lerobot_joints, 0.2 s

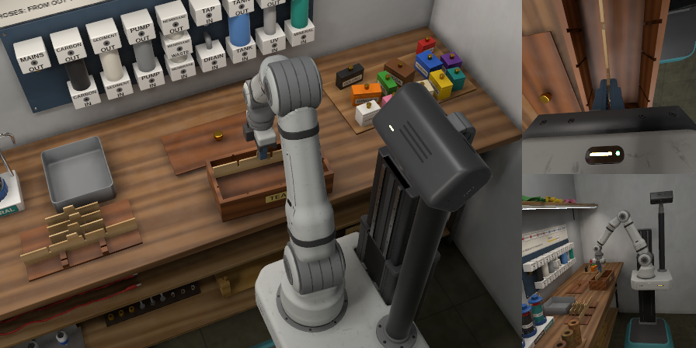R joints 97 19 122 1 39 87, 9 -423 132, 1 0 -100, 8 100 0, 3. Torso joints 442. Base. Camera 404 638 1463, -21 -59 -78, -92 38 -3
{"j1.pos": 97.1, "j2.pos": 18.7, "j3.pos": 122.3, "j4.pos": 0.6, "j5.pos": 39.1, "j6.pos": 87.1, "grip.pos": 3, "t1.pos": 442.1, "forward.pos": 0.0, "left.pos": 0.0, "turn_left.pos": 0.0}

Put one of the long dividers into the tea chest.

{"j1.pos": 97.0, "j2.pos": 19.5, "j3.pos": 122.7, "j4.pos": 0.6, "j5.pos": 37.9, "j6.pos": 87.2, "grip.pos": 0, "t1.pos": 442.1, "forward.pos": 0.1, "left.pos": 0.0, "turn_left.pos": 0.0}
